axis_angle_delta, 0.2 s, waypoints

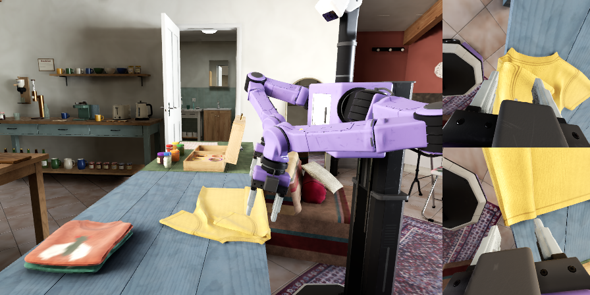R 355 -22 870, 24 -2 -97, 97 -9 24, 58. L 400 361 874, 21 -2 -98, 97 -9 21, 58. Base. Camera 512 1115 1197, 0 -98 -19, -100 0 0

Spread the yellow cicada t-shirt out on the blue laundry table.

right position: 3.1 -0.3 0.9; rotation: 0.09 1.00 -0.01 3.3
left position: 4.2 -1.6 0.7; rotation: 0.14 0.99 0.02 2.9
base: 0.0 0.0 0.0
